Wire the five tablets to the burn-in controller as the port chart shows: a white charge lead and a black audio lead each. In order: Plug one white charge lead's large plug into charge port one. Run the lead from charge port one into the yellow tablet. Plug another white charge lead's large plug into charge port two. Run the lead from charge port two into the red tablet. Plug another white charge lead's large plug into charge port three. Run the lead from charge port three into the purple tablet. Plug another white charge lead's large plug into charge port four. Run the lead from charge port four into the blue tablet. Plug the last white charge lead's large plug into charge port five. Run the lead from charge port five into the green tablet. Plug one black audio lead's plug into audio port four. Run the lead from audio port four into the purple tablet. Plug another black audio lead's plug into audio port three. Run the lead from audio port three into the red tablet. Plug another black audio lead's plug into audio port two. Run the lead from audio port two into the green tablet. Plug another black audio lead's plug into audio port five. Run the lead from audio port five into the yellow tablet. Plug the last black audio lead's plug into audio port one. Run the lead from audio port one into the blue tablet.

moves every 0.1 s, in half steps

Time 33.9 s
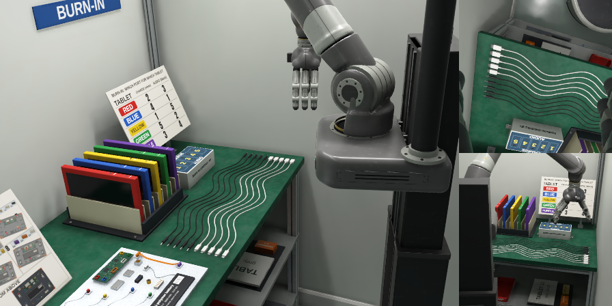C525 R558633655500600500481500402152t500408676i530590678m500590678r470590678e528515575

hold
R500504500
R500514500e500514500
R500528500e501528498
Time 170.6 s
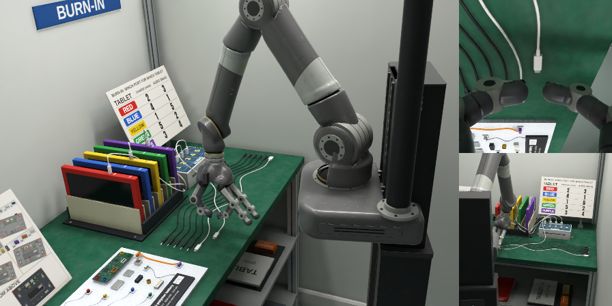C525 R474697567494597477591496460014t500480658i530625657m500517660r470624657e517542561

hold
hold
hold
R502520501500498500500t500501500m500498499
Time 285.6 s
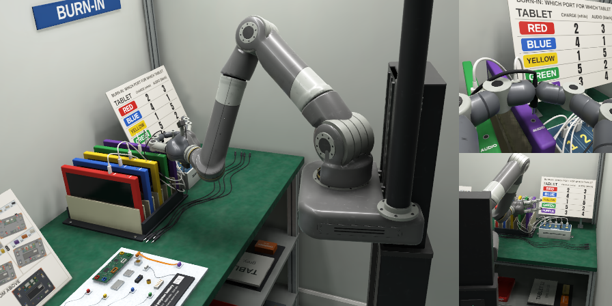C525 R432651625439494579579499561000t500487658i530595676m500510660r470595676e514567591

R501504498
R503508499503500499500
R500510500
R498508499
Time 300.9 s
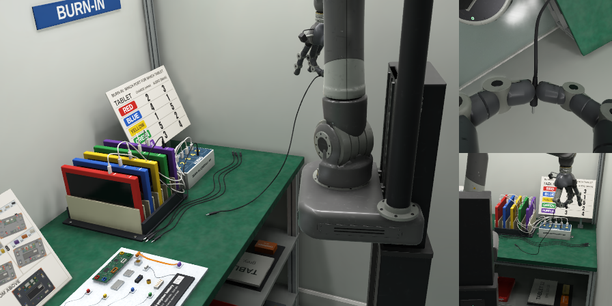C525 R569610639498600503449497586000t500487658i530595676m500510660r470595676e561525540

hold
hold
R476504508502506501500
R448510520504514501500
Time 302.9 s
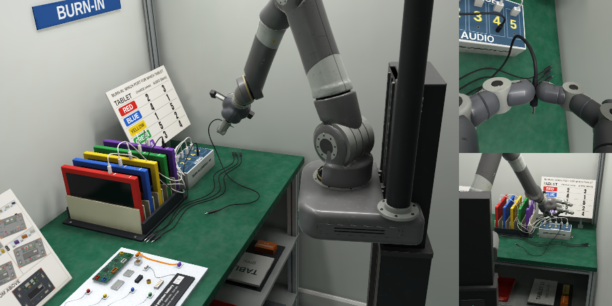C525 R483657662466563570548448571000t500487658i530595676m500511661r470595676e538533560

R441544511524504540500
R441544511522504540500
R444544514521504543500
R446546515520502545500
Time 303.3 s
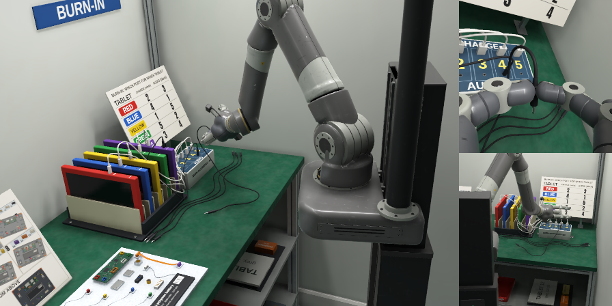C525 R470666665453539579566455561000t500487658i530595676m500511661r470595676e528546578

R447548513520500547500e451602593
R449548514516500550500e448614583
R447548511513500553500e463624582
R454548511509502552500
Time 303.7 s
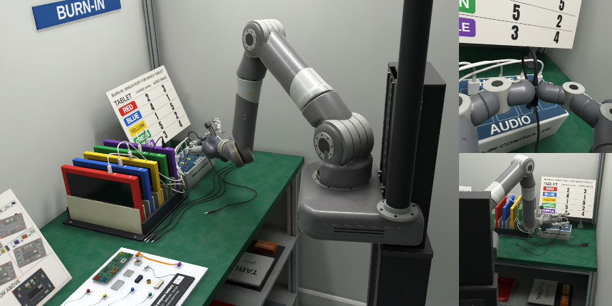C525 R458676668444511582579477557000t500487658i530595676m500511661r470595676e518569596

R462546512505502546500
R469540510502502537500
R478532507501502528500
R488520504500500517500
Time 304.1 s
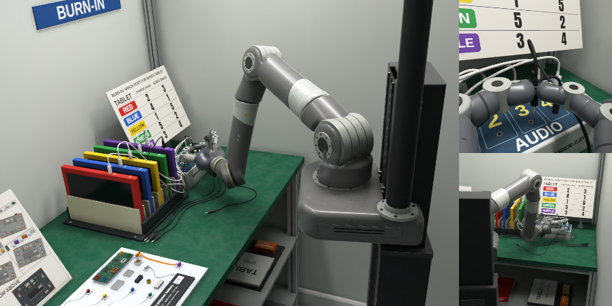C525 R452684670445496584584497555000t500487658i530595676m500511661r470595676e518590608

hold
Rt500517488i500499500m500473480
hold
hold
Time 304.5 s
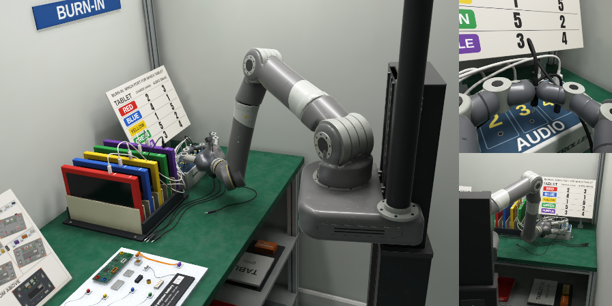C525 R452684670445496583583498555000t500487658i530594676m500511661r470595676e518592609

R500504500
R499512496497500501500
R499514496
R500510500499500502500
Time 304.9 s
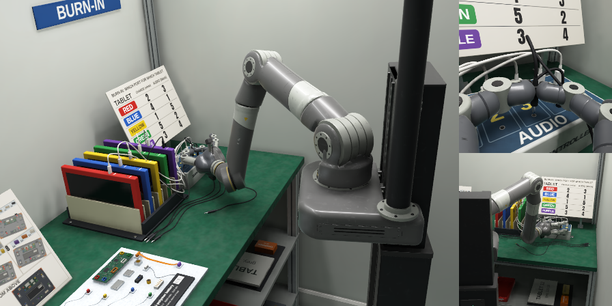C525 R452686670445496583583500555000t500487658i530594676m500511661r470595676e518594609

R499506502
R499506502
R500508500
R500512500
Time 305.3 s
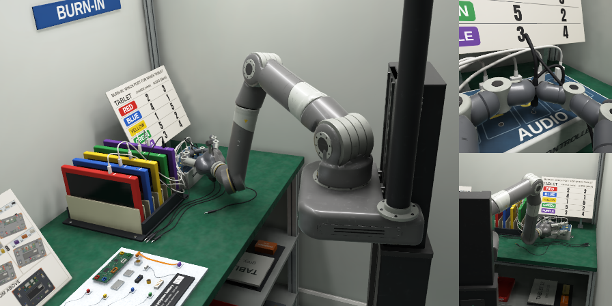C525 R452687670445496583583500555000t500487658i530594676m500511661r470595676e518596610

R500510500
hold
hold
R500514500
R500522500
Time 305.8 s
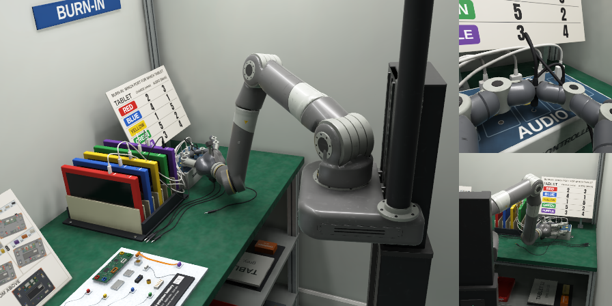C525 R452689670445496583584500555000t500487658i530594676m500511661r470596676e517597610

R500522500
R501522498
R501524498
R500518500
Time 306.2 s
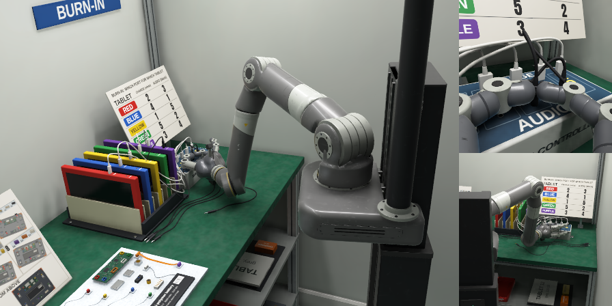C525 R452690670445495583584500555000t500487658i530594676m500511661r470596676e517599610

R501512498
R501508498
R500506500
hold
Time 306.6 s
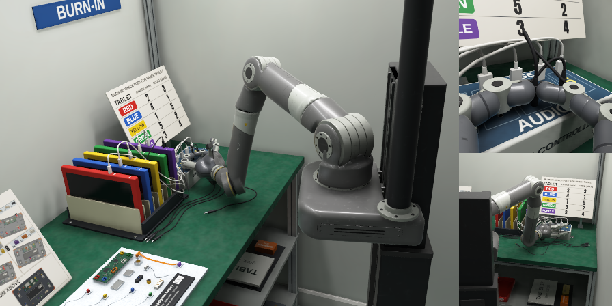C525 R452690670445496583584500555000t500487658i530594676m500511661r470596676e517599610

hold
R501502498t500515490i500503499m500475483r500501499
R501500498t500508494i500515493m500486490r500510494
R500498500t500499498i500521488m500499497r500524485
Rt500496500i500522487m500504499r500521487
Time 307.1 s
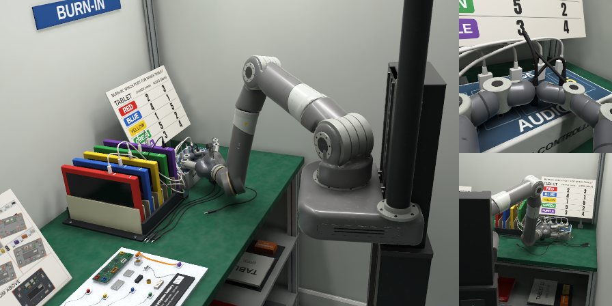C525 R452690670445496583584500555000t500487658i530602673m500511661r470601673e517598610

R501496498t500496500i500516489r500516489
R501494496t500496500i500512491m500504500r500510492
R505492493t500498500
R508490490m500501500
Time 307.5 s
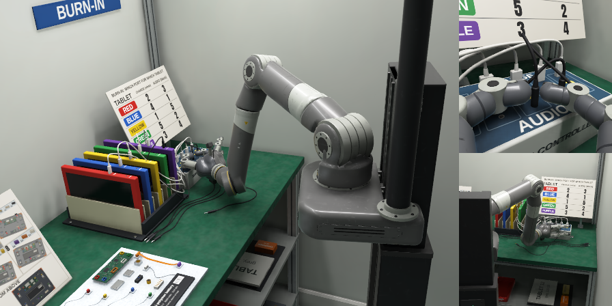C525 R452689669445496583583500555008t500483658i530624658m500515660r470623658e518597610

R513482481i500501499
R518476472498500499500m500499500
R523472472491496501500
R525472477480490503500
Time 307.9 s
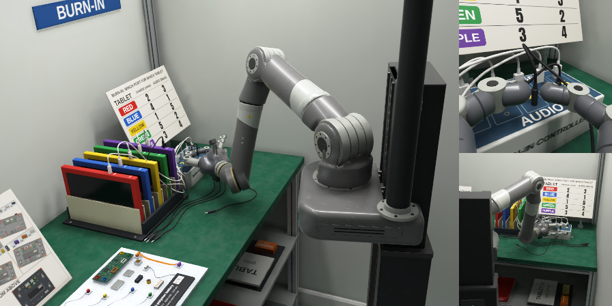C525 R456684664444499583583502556008t500483658i530623658m500515660r470624657e521590609

R533474478465486503500i500502498e528404469
R539478473454486499500
R542482472450490493500
R539488473448494486500e519384422
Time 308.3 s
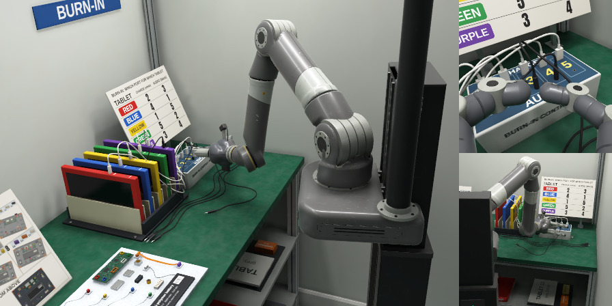C525 R464680658437524574577521560008t500483658i530623659m500514660r470624657e529567601

R533492473449500482500e495394405
R525494471453508482500e488412402
R523494472456512480500e497428412
R522496474457516478500e509440425
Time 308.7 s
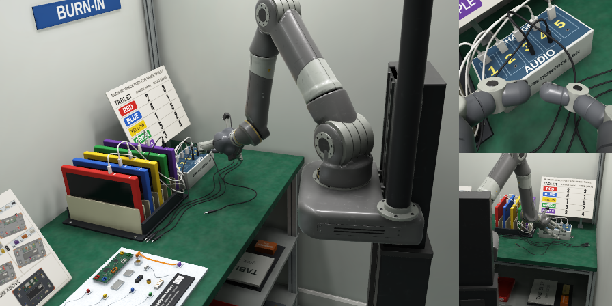C525 R470680651444555562583531547008t500483658i530623659m500514660r470625657e528548582

R518498472457520477500
R514498467457524478500
R509500461457530478500
R508500460459534479500
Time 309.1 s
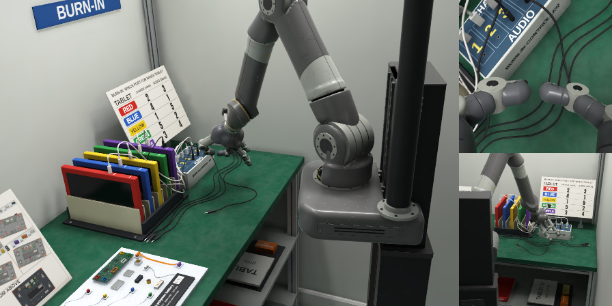C525 R475680644465580548594529520008t500483658i530623659m500514660r470625657e529540569

R500502458462534482500
R497502459465534486500
R498504457466540488500e450510461
R496506450466548488500e452514468
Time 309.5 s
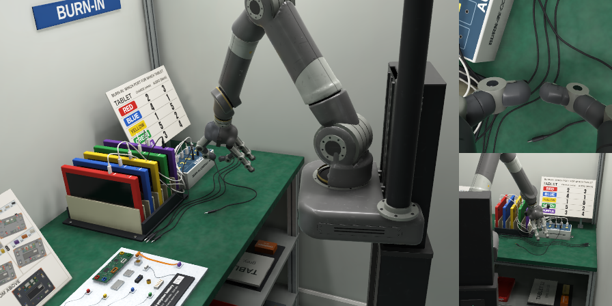C525 R476681634485594531597520486008t500483658i530623659m500514660r470625657e519540558

R492508444468552489500
R490512439469554491500
R486514436472556495500
R485518433476558496500
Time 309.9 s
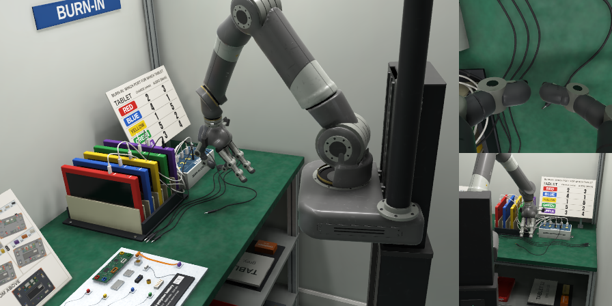C525 R475683620499599511583507445008t500483658i530623659m500514660r470625657e510543553

R482524430479558499500
R479532427483558500500
R482538436487552500500e454526467
R484544450491542501500e446534460
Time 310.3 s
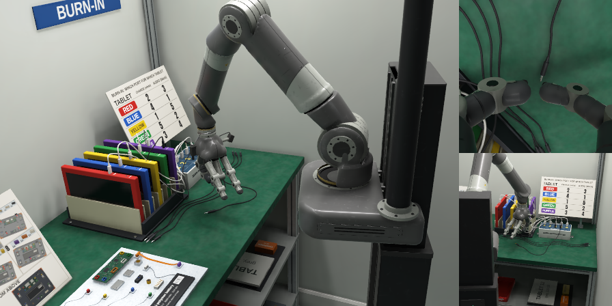C525 R471690604501600498551497414008t500483658i530623659m500514660r470625657e502547548

R488544466495530502500e452534468
R495540485499520502500e462530482
R499526496499512502500e475520491
Re491510497
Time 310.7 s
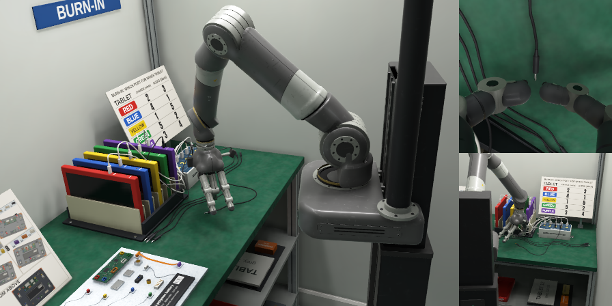C525 R470698599500600495535496406008t500483658i530623659m500514660r470625657e493554543

R500500500
hold
hold
R502514501500498500500
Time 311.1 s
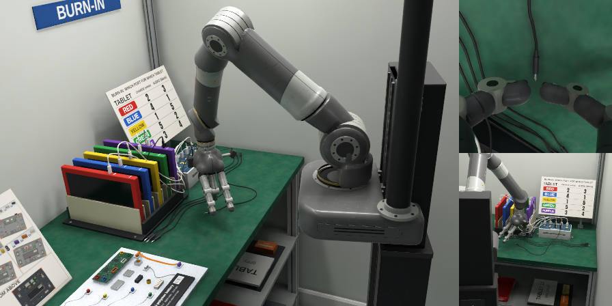C525 R470698599499600495535496406008t500483658i530623659m500514660r470625657e493554543

R508534501501496498500e478524503
R512548502501496498500e470534507
R512552502500496500500e479530518
R512542502e486522521
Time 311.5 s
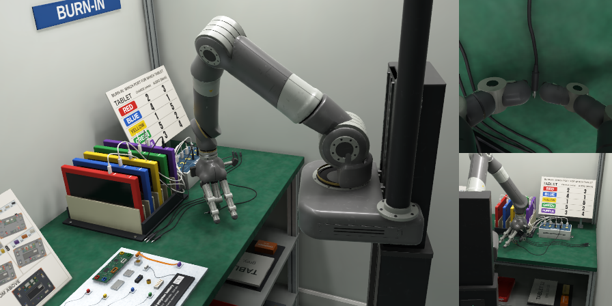C525 R472708600500600495538495407008t500483658i530623659m500514660r470625657e488560545

R506526502
R500516500
R500510500
R500504500
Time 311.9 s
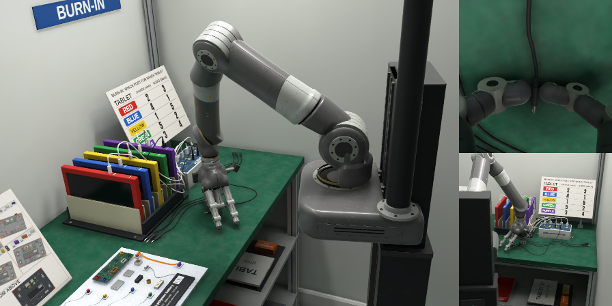C525 R472712600500600495538495407008t500483658i530623659m500514660r470625657e487563547

hold
R500500500500498500500
hold
Rt500501500i500502498
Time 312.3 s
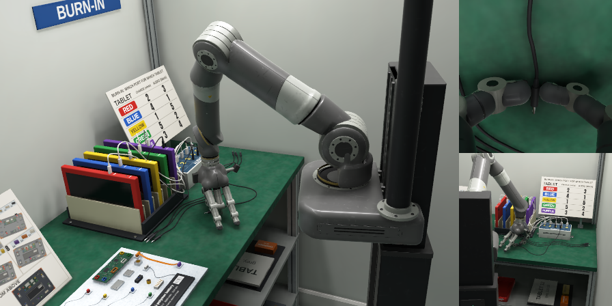C525 R472713600500600495538495408008t500483658i530623659m500514660r470625657e487563547

Rt500505500m500496500
R502500501500502500500
Rm500496500
Rt500499500m500500501
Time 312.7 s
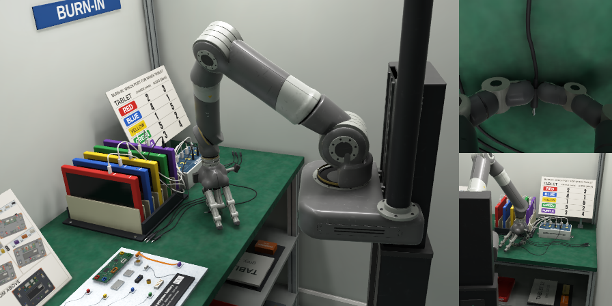C525 R473712600500600495538495407002t500486658i530622660m500512660r470625657e487563548

R500500500498500499500t500501498i500501499m500495497r500498502
R500500500494500498500t500502498m500494497r500495504
R500492500494500498500i500499500m500495497r500494505
R500480500494500498500t500503499r500495504
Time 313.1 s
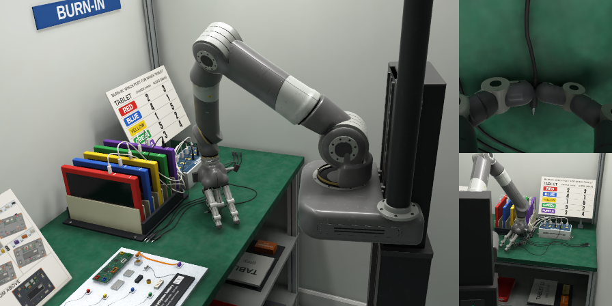C525 R473712600501600492538492408001t500486657i530620661m500511659r470621660e487564548

R500470500i500500499m500495498r500496503
R500468500t500504498i500502498m500494497r500496503
R500476500i500503498m500493497r500496503
Rt500505498m500493496r500496503
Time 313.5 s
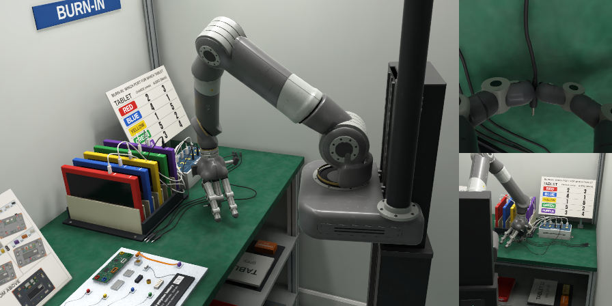C525 R473706600501600491538491408001t500486657i530615665m500510660r470616664e489560546

Rt500506497i500503497m500492495
Rm500491495r500497502
Rt500507497i500501499m500490495r500497502
R500488500499492502500
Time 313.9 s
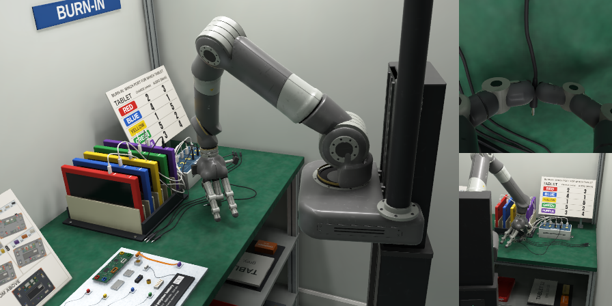C525 R473705600502600491538491408001t500487658i530613666m500510660r470613666e489560546

R498472499501482504500t500507496i500503498m500488493r500497502
R493458495505468510500t500508495m500487492
R488448492507456515500
R483440488513448517500t500509494i500501499m500485491r500498502
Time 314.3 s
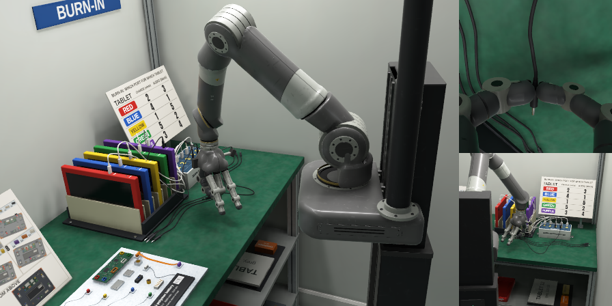C525 R471697599496600494559497419000t500487658i530616665m500511660r470610668e496552545

R478436484519444519500
R471436479527446520500t500510494i500499501m500484490r500497502
R469438479533450522500i500497502m500483490
R466438475536454523500
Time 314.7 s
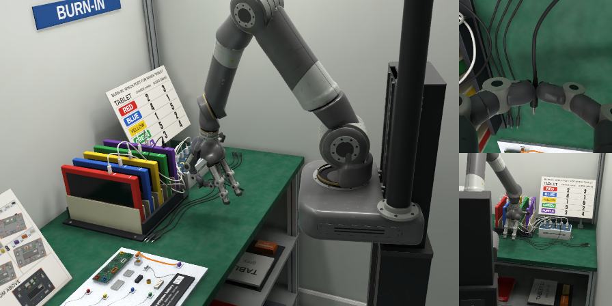C525 R465683595480598509585522452000t500487658i530615665m500511660r470607670e514538539

R464438475541458523500t500511493m500482488r500497501
R462444474543464522500t500512493i500497502m500481488r500497502
R464448475543472522500t500512492i500496503m500480487r500497502
R464448477543478522500e551482501
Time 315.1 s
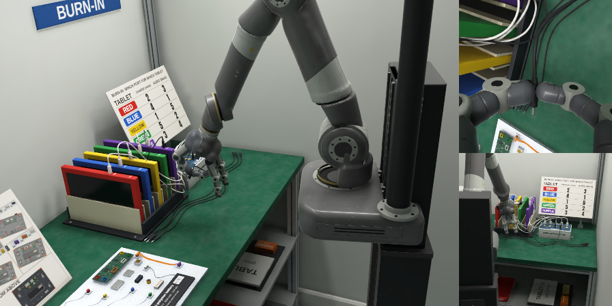C525 R456670590460587530588545487000t500487658i530611668m500511660r470605671e531530538

R455442472552482522500t500513492i500497502m500479486r500497501e525490477
R447442463553484523500e500498470
R448446467555490519500t500514491m500478485r500497501
R447446471555494517500i500499501m500477484r500498501
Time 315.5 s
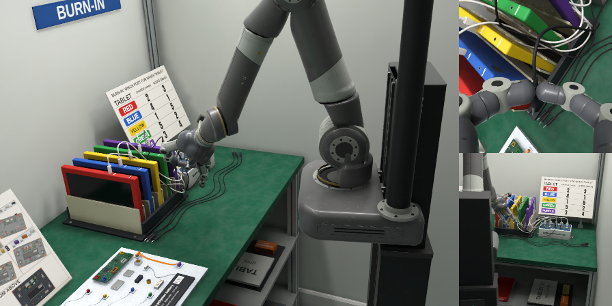C525 R447659585444566551581557516000t500487658i530608670m500511661r470601673e533529532

R444448468559498512500i500498501m500476483r500498501
R436448465565502508500t500515490i500498501r500498502
R432454465565504502500i500501499m500475482r500497502
R431462467565504495500i500498501
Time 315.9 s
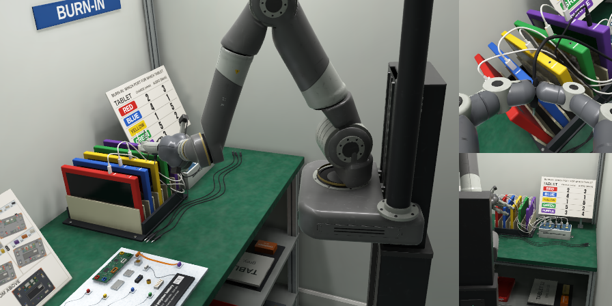C525 R432645578440529574577545545000t500487658i530606671m500511660r470599674e517535524

R429476473565506489500t500516489i500496502m500474481r500497501
R425492478562506481500
R427518489550504479500i500496502r500498501
R440540502536504481500i500496502
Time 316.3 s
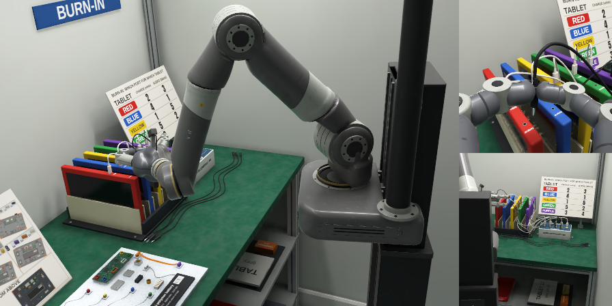C525 R417642573444502583583512555000t500487658i530602673m500511661r470596675e497551513

R457546508524502485500
R470540507513500492500i500496502r500499500
R485522505
R495508502501498498500
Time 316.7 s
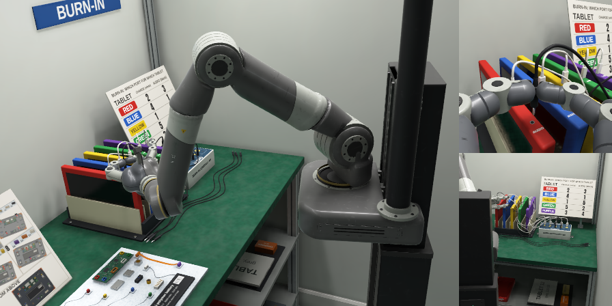C525 R410650575445496584584499555000t500487658i530599675m500511661r470595676e487562510

Ri500498501
hold
hold
R503506499502500501500e492508504
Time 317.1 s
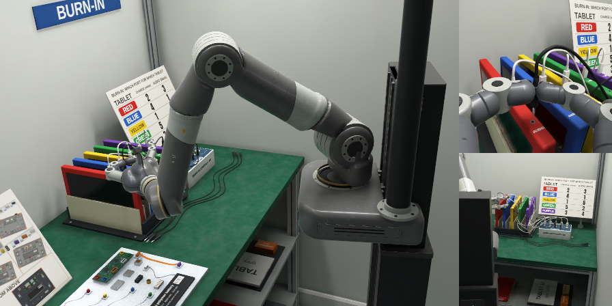C525 R410650575445496583583498555000t500487658i530597676m500511661r470595676e487562510

R503514497
R501514498501500503500
R499508502
R499504502
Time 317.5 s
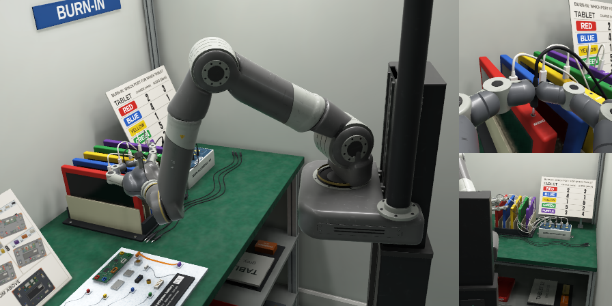C525 R410653575445495583583498555000t500487658i530597676m500511661r470595676e485565510

R499504504
R497510501
R500514500
hold
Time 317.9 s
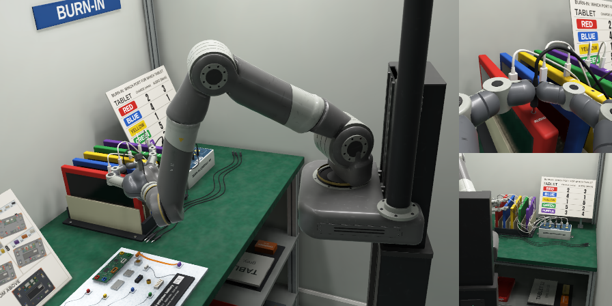C525 R409654575445494583583499555000t500487658i530597676m500511661r470595676e483566510

hold
R501512498
R503520499
R503520499501500498500
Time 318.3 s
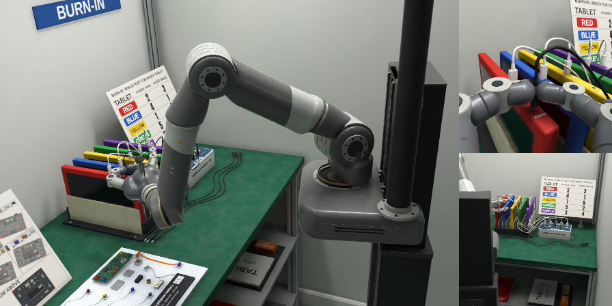C525 R410656575445494583583499555000t500487658i530597676m500511661r470595676e483568509

R503520499
R503520499
R501518498
R503508499
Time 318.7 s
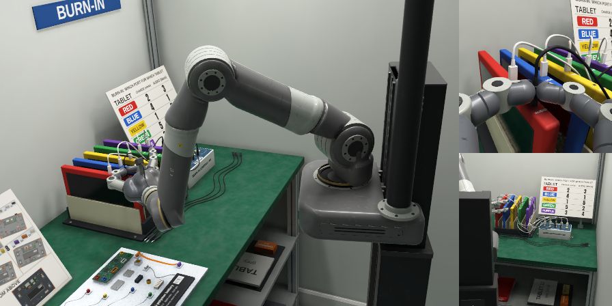C525 R410657575445494583583498555000t500487658i530597676m500511661r470595676e482569509

R503502499
hold
hold
R501500498t500515490i500502499m500475483r500503499
Rt500508494i500513493m500486490r500513493
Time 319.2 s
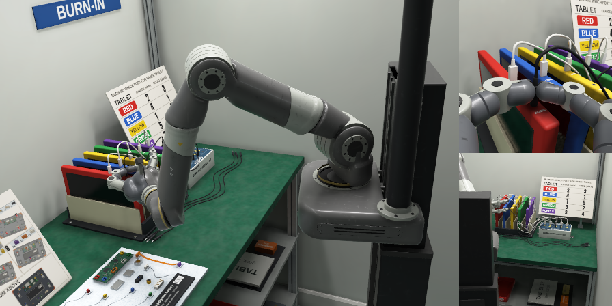C525 R410657575445495583583498555000t500487658i530597676m500511661r470595676e482568509

R503498499t500499498i500517490m500499497r500524486
Rt500496499i500523484m500504499r500521487
R501496498t500496500i500518486r500516489
R501494498m500505500r500510492
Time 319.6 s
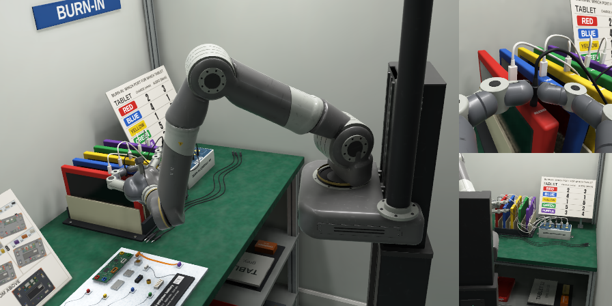C525 R410656575445495583583498555005t500485657i530619662m500513659r470618662e482568509

R504494495i500506495m500502501
R508490490
R514482479
R520474473
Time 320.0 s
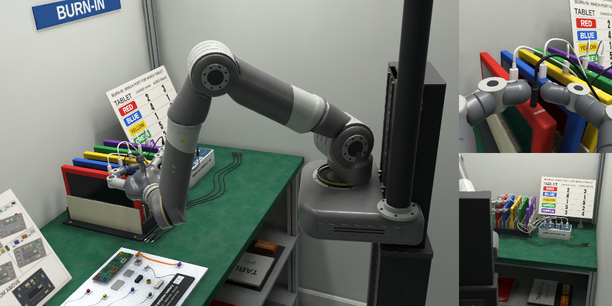C525 R411654572445495583583498555009t500483658i530625657m500515660r470625657e485565507

R526464475503498492500
R527452484505494485500
R533442514509490474500
R539438541510488465500
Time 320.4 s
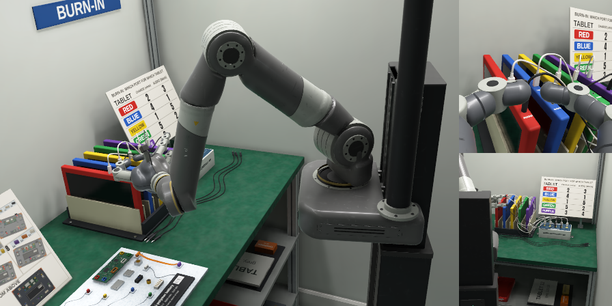C525 R417644569440499580580486559009t500483658i530625657m500515660r470625657e495553510

R541444563506486460500
R542454578501486454500
R543462589499486453500
R544472594497486454500
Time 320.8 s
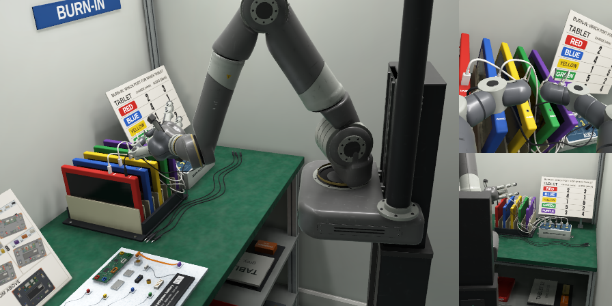C525 R427634586435517574564460566009t500483658i530625657m500515660r470625657e517535525

R543480596492486455500
R545488596490486456500
R546492599490486456500
R546500599488486456500
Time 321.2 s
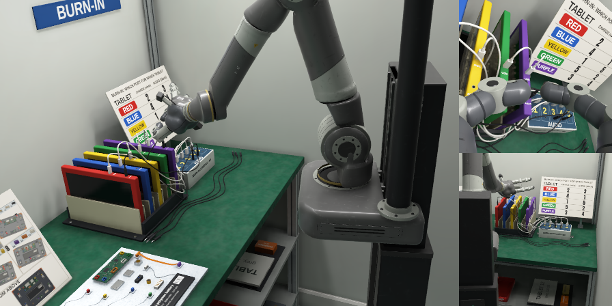C525 R437631607437543565540445574009t500483658i530625657m500515660r470625657e537527533

R545506601488484456500
R545512601487484457500
R546518599487484459500
R549522596486482461500
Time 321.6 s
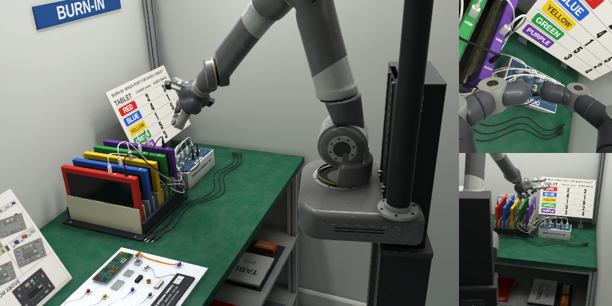C525 R447634629448566553512444582009t500483658i530625657m500515660r470625657e539527538

R551526596486480461500e467518552
R554530601486478461500e454526560
R550536600487474464500e451534574
R555544602489472464500
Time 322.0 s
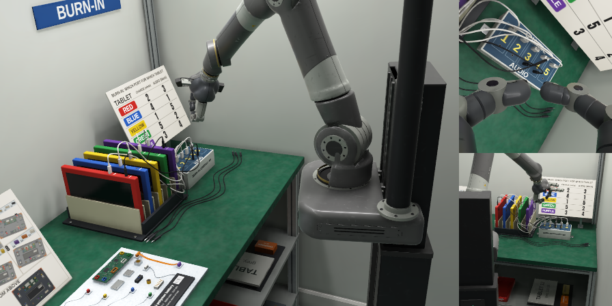C525 R459641650462584538482453586009t500483658i530625657m500515660r470625657e531533552

R557550603488468466500
R558554601488466468500
R559558597491466471500
R558562594492464474500
